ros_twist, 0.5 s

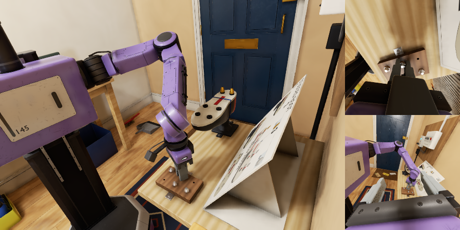R 364 -90 1173, -6 99 -15, 90 12 41, 94. L 484 245 813, 0 0 -100, 93 -36 0, 14. Camera 827 -36 1293, -67 55 -50, 69 71 -14

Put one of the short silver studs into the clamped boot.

right_twist: {linear: {x: 0.000, y: 0.000, z: 0.000}, angular: {x: 0.00, y: 0.00, z: 0.00}}
right_gripper: {position: 0.094}
left_twist: {linear: {x: 0.007, y: 0.002, z: 0.159}, angular: {x: -0.13, y: -0.34, z: 1.21}}
left_gripper: {position: 0.010}
